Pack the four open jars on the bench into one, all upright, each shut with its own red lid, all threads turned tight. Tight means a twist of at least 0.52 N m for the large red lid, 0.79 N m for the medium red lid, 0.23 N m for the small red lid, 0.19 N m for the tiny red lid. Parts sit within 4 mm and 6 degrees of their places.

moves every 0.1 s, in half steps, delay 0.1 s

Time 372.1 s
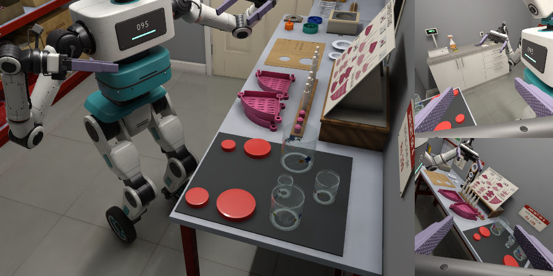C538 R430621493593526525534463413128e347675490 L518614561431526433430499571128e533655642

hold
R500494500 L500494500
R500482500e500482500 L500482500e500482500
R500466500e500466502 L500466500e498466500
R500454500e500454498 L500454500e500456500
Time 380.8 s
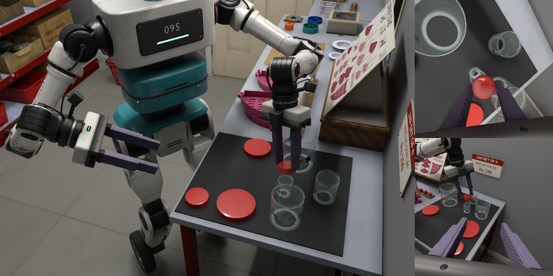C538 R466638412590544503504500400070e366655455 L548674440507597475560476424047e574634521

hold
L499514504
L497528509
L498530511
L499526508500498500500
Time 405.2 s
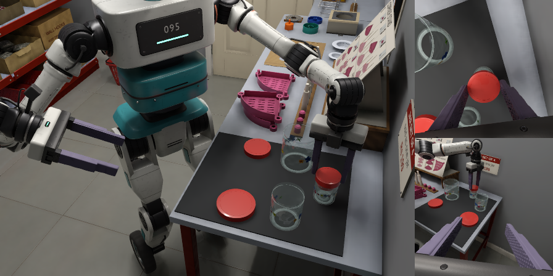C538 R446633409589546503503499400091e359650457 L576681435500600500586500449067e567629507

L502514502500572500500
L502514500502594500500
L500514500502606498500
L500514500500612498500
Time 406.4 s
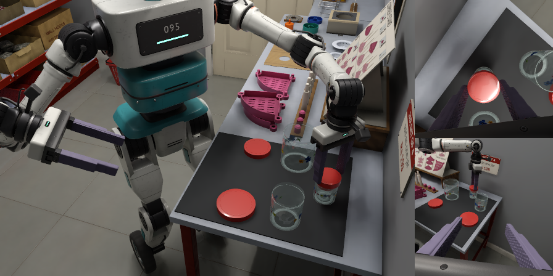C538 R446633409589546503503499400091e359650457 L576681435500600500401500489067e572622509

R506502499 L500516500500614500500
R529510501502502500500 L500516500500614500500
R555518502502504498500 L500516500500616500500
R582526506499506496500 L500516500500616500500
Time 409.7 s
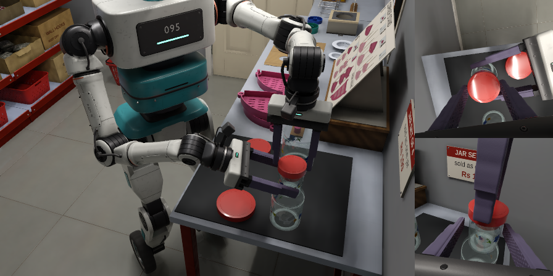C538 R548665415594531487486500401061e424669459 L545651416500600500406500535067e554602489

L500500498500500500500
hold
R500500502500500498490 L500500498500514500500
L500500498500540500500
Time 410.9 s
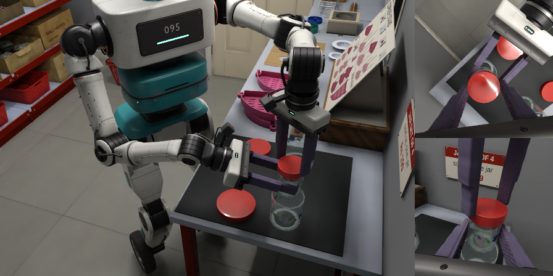C538 R548665415594531485485500401058e424670460 L545652416501600500450500587067e554600489

L500500500500516502500
R500500500500500500500 L500500500500502500500
hold
hold
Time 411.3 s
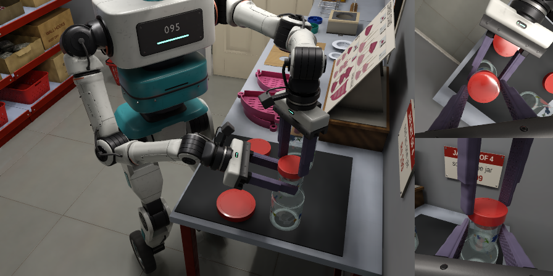C538 R548665415594530485484500401057e424670461 L545652416500600501454500589067e554600489

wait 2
R500500500500500500540
R500500500500500500540
R500500500500502500540
R500500500500502500540 L500500500500498500500
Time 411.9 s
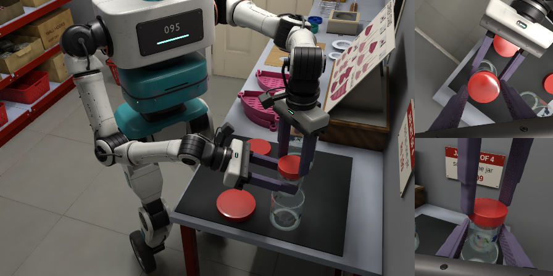C538 R548665415594530485484500401058e424670461 L545651416500600500454500589067e554600489

R500500500500500500540
R500500498500500500531
hold
R500500500
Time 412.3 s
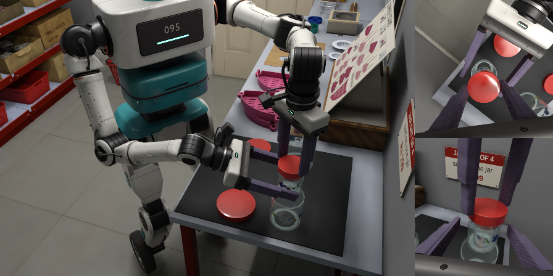C538 R548665415594530485484500401111e424670460 L545651416500600500453500588067e553600489

hold
R500514500500500502500 L500514500
R500536500501500504500 L498538500
R500558500501498506500 L500556500
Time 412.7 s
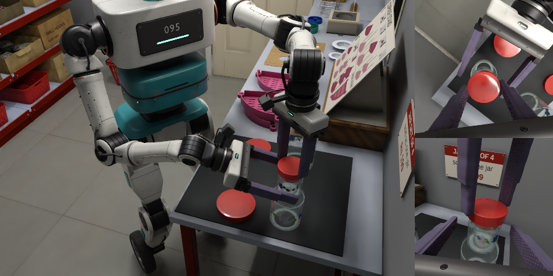C538 R548670415593532485484500401111e423670461 L545657416500600500453500588067e554602489

R500570502501498508500 L500566502
R498576502502498510500 L500562500
R498578502502498510500 L502552500498500500500
R498566500501498508500 L500534500
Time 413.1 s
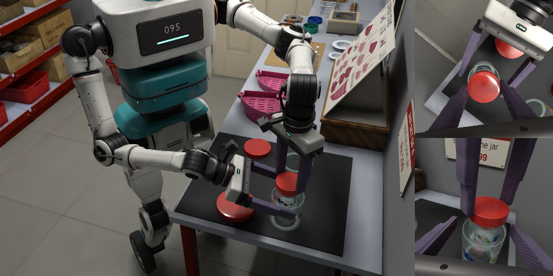C538 R548685415592538487486500401111e422671461 L545669416500600500453500588067e555609490

R498552500501498506500
R500532498
R500512500
hold
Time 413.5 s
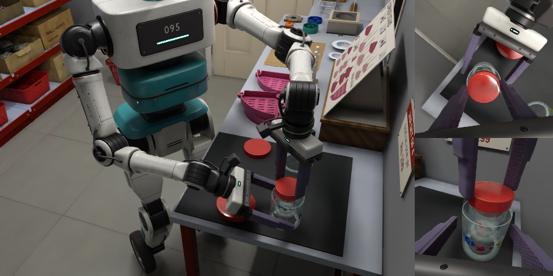C538 R548692415591540488487500401111e422671461 L545670416500600500453500588067e555610490

R500500502500500502461
R500500500
hold
hold
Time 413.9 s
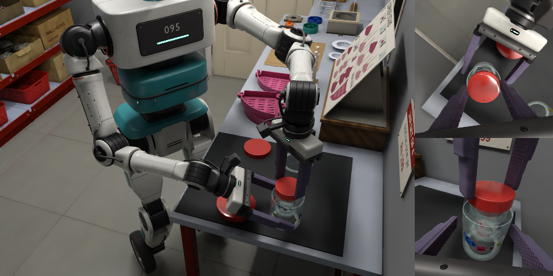C538 R548692415590541488487500401082e422671461 L545670416500600500453500588067e555610490

L500500500
hold
R500500500500500500490
R500500500500500500490
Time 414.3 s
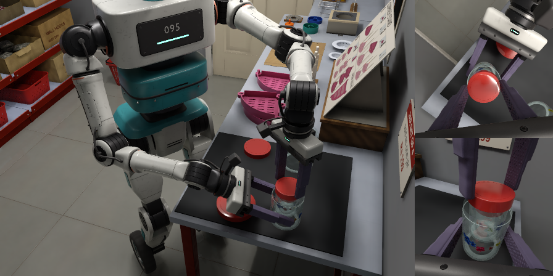C538 R548692415590541488487500401078e422671461 L545670416500600500453500588067e555610490

R500500500500500500490
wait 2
R500496500500500498509
R500492500
R500492500
R500496500498500500509
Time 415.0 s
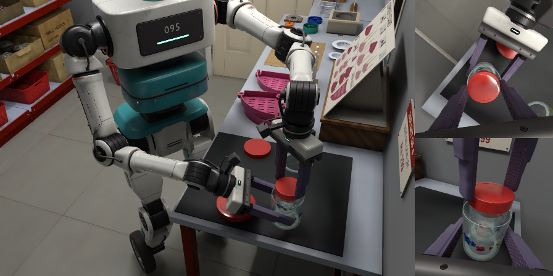C538 R548691416591540488487500401079e422671461 L545670416500600500453500588067e555610490

R500500500500500500509
R500500500500500500509
R500500500500500500509
R500500500500500500509
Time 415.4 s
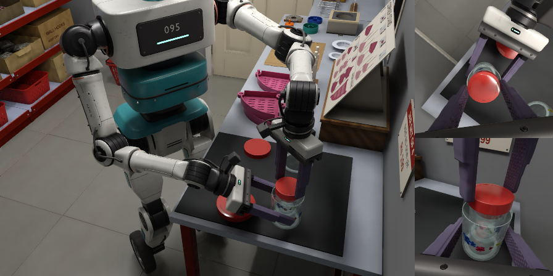C538 R548691415591540488487500401080e422671461 L545670416500600500453500588067e555610490

hold
R500500500500500500509
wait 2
L500502502
R500500500500500500509 L498506502
L500516502
L500522500
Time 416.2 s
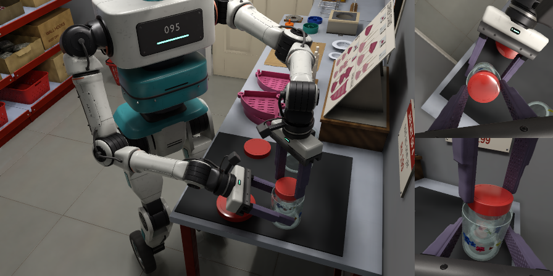C538 R548691415591541488487500401080e422671461 L545672416500600500453500588067e556611491

L500518500
L500510500500500500512
hold
hold
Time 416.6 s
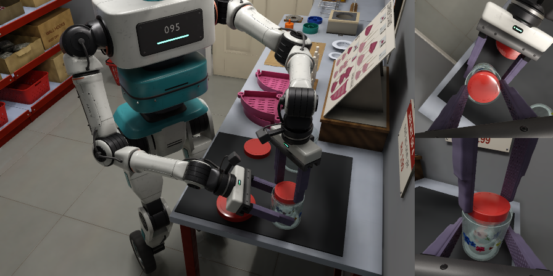C538 R548691415591541488487500401080e422671461 L545675416500600500453500588067e555612491

hold
hold
R500498500
hold
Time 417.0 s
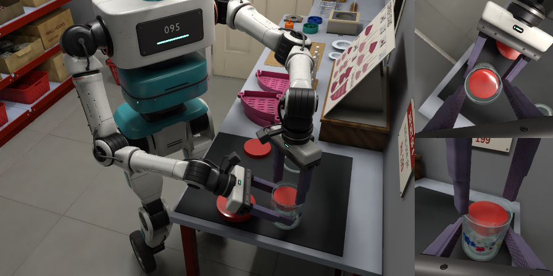C538 R548691415591541488487500401080e422671461 L545675416500600500453500588079e555612491

hold
R500502500 L498482521496484499533
R500506500 L495466541491468497500
R500506502 L495460552484462499500
R500504500 L491462554477460498500
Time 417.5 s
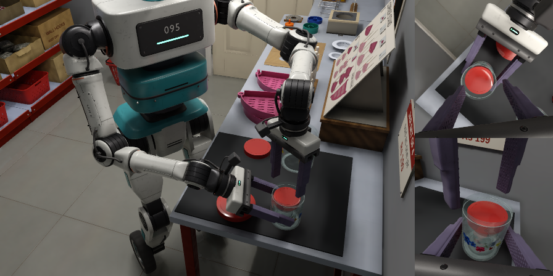C538 R548692415591540488487500401080e422671461 L544670422502600495440506580084e566613499

R500504500 L492464558471458499500
L491468563466458502500e560522585
L492472568460456503500e553528590
L490476581465450508500
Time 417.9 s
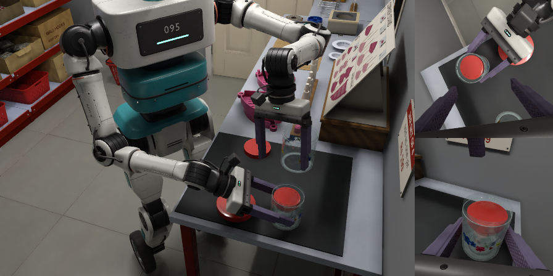C538 R548692416591540488487500401080e422671461 L542662435508595471418523553112e579618518

L487482596477446516500
L486494602485446521500
L486506606492446524500
L484522606501444526500
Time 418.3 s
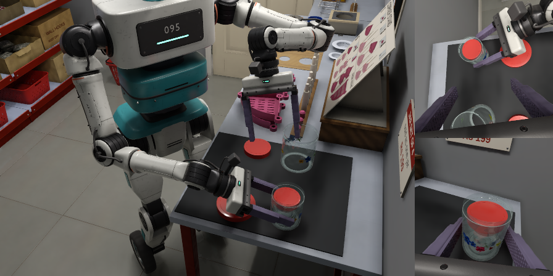C538 R548692416591540488487500401080e422671461 L539659456512590458403519512112e585621535

L484536606511444527500
L485552598525444528500
L486570592540444529500
L487584575543444525500
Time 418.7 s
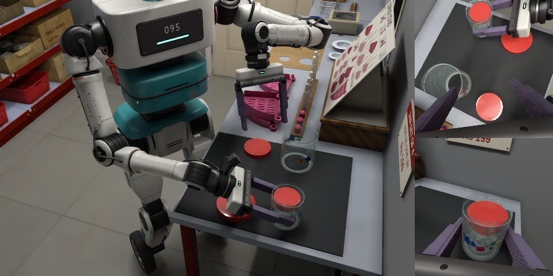C538 R548692416591540488487500401080e422671461 L536671481506597478406498465112e585626544

L490592557538444518500
L494582534526452512500
L497562515513464506500
L499538506504480501500
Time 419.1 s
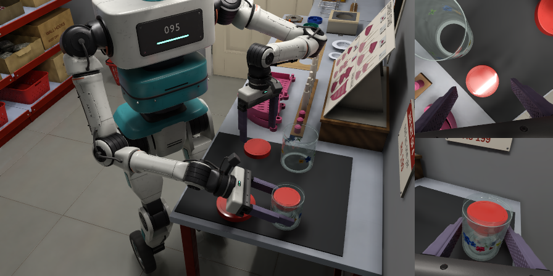C538 R548692416591540488487500401080e422671461 L534687489500600499423500436112e582634546

hold
hold
L500498498500500500500
hold
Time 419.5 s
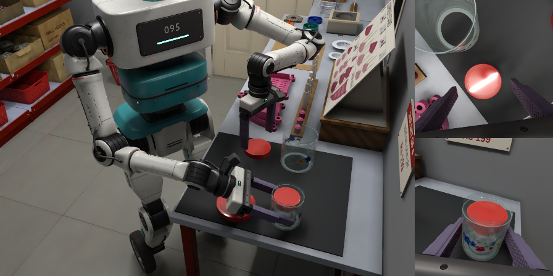C538 R548692416591540488487500401080e422671461 L534690490500600500427500432112e582635546

R500504500500500502490 L502506500
L502526500
L502542500
R500502500500500500500 L502542500
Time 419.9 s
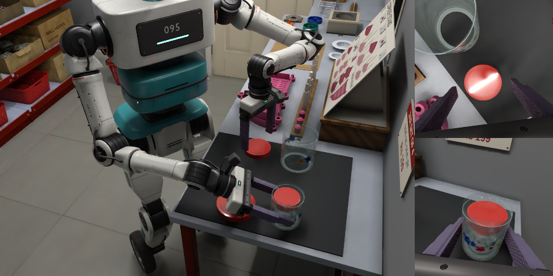C538 R548692416591541488487500401079e422671461 L534695490500600500427500432112e581636547

R500502500500500500490 L502532500500500500460
R500502500500500500490 L500518500500500500460
R500502500500500500490 L500504500500500500460
L500500500
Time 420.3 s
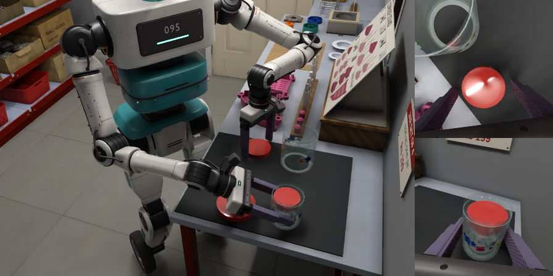C538 R548692416591541488487500401078e422671461 L534700490500600500427500432112e581638548

L500500500498500500460
L500500500500500500490
L500492500500496500490
L499466496496482501490
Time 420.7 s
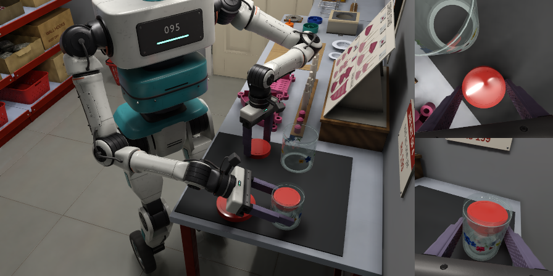C538 R548692416591541488487500401078e422671461 L534699490500600500427500431088e581638548

L503438491492468499500
L503414481483458497500e510474490
L505400469477450498500e511470482
L510400452471446499500e514462475
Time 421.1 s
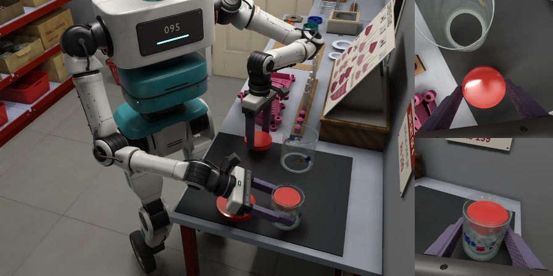C538 R548692416591541488487500401078e422671461 L535684487503599490448493415088e583633547

L511408435470446501500e511458461
L512422419477446506500e507456446
L512440408484448511500e499462437
L514458398488448514500e493466436
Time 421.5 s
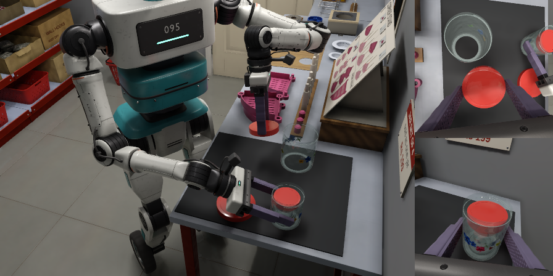C538 R548692416591541488487500401078e422671461 L537665471508596473487474404088e584623535

L516474394491448516500e482480432
L515488392495448515500e473496430
L515500392499448516500
L514508394507446517500
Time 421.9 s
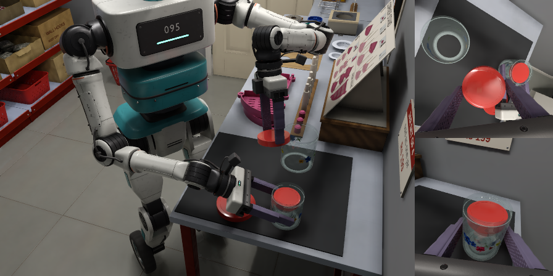C538 R548692416591541488487500401078e422671461 L541660448508596473529472409088e579621519

L514514396513446518500
L514520396513448516500
L513522404508452513500
L511518425501462506500
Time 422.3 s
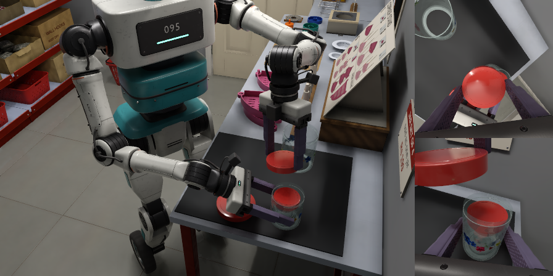C538 R548692416591541488487500401078e422671461 L544663423503599486569488429088e565618500

L507514450498474502500
L504508477498488500500
L503504493
L502502500
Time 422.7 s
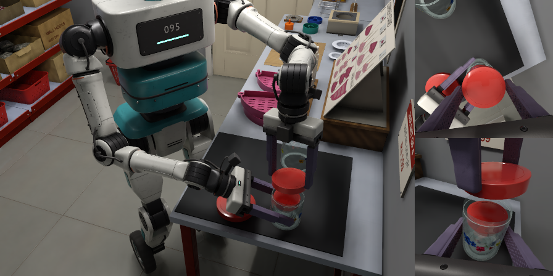C538 R548692416591541488487500401078e422671461 L545664416504599485578488438088e561617496

hold
hold
L501514504
L499528506
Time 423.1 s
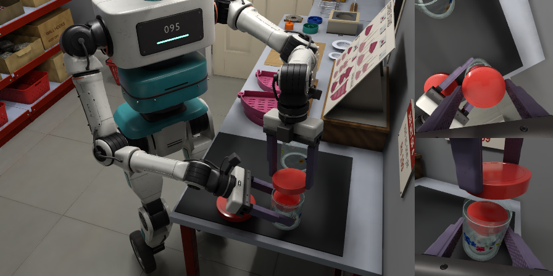C538 R548692416591541488487500401078e422671461 L545667416504599485577488438088e561618496

L499532508
L499526506
L498520502
L500514500
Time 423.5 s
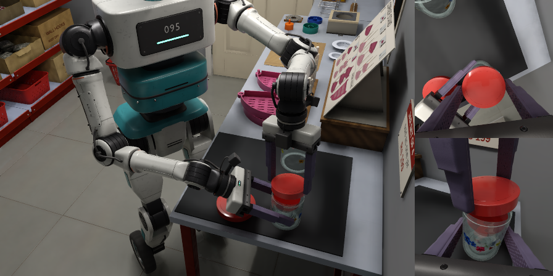C538 R548692416591541488487500401078e422671461 L545672418504599485577488438088e562621498

L501508496
L501504494
L501502494500500502500
L501500494502500502500
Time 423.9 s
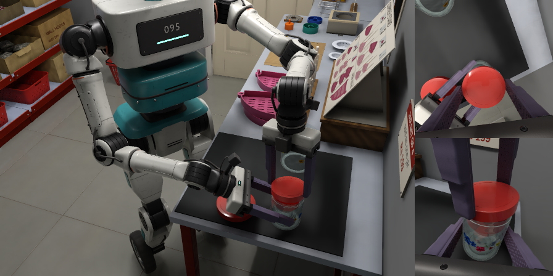C538 R548692416591541488487500401078e422671461 L545673417503599486577488438088e561621498

L501502496506500501500
L502506498513498502500
L502510498515500503500
L502510498514500501500
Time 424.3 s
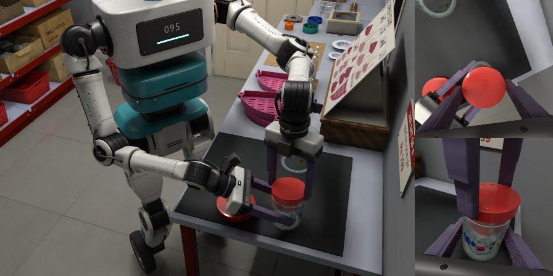C538 R548692416591541488487500401078e422671461 L545674416501600494578496437088e557619493

L500506500510500500500
L500502500506500501500
hold
hold
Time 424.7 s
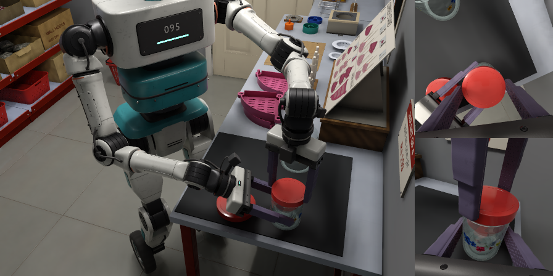C538 R548692416591541488487500401078e422671461 L545675416500600500578500437088e553617490

hold
L500502500500500500513
hold
hold
L500500500
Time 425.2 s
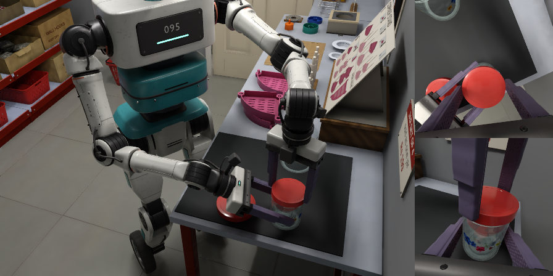C538 R548692416591541488487500401078e422671461 L545675416500600500578500437088e553617490

hold
hold
hold
L500504500
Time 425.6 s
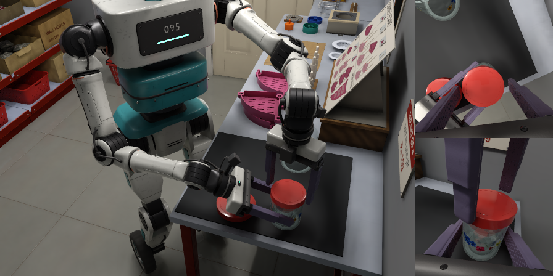C538 R548692416591540488487500401078e422671461 L545675416500600500578500437101e553617490

L500504500500500500460
L500502500500500500460
L502500500500500500460
L502500500500500500460
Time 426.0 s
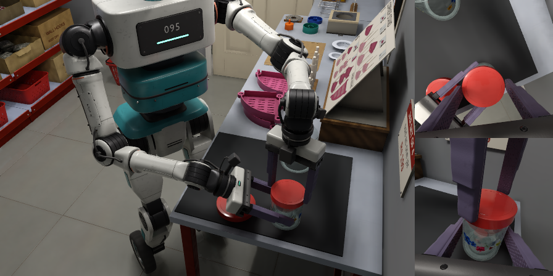C538 R548692416591540488487500401078e422671461 L545675416500600500578500437088e553617490

L504500497500500500490
L502500498500500500490
L502502500500498500490
L502506500
L502508500
hold
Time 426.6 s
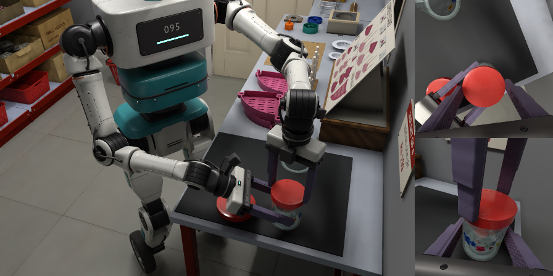C538 R548692416591540488487500401078e422670461 L545675416500600500578500437087e553617490

L502508498500500500500
hold
R500502500
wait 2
L502508500500534500500
L500508500500572500500
L500508500500594500500
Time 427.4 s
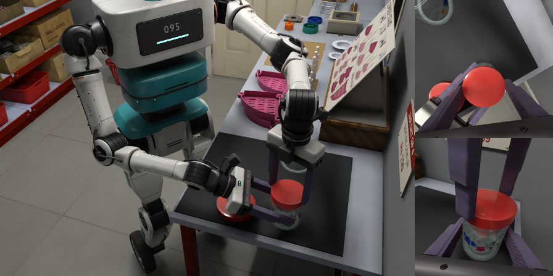C538 R548692416591540488486500401078e422671461 L545675416500600500559500419087e553617490

L500508500500604500500
L500508500500608500500
L500508500500610500500
L500508500500612500500
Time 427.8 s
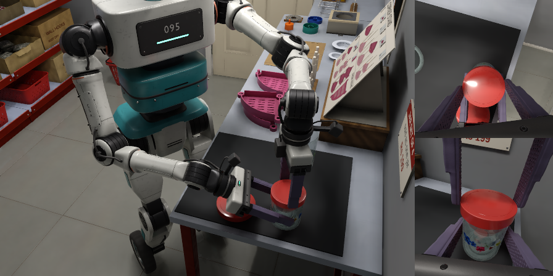C538 R548692416591540488486500401078e422671461 L545676416500600500483500401087e554615490

L500508500500612500500
L500508500500610500500
L500508500500610500500
L500508500500610500500
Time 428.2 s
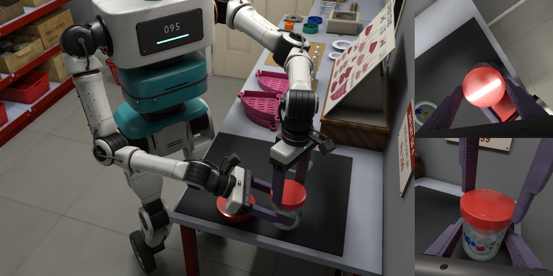C538 R548692416591540487486500401078e422671461 L545676416500600500415500447087e555613490

L500508502500610500500
L500508502498610500500
L500508502500612500500
L500508502500612500500
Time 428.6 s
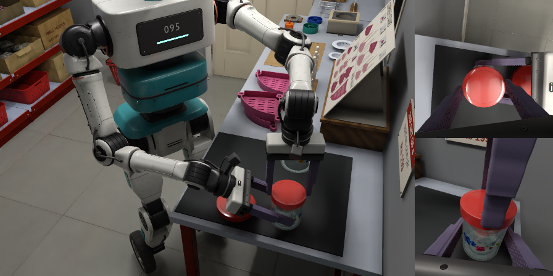C538 R548692416591540487486500401078e422671461 L545676416500600500404500527087e556612491

L500508502500610500500
L500508502500610500500
L500508502502610500500
L502508502502610500500
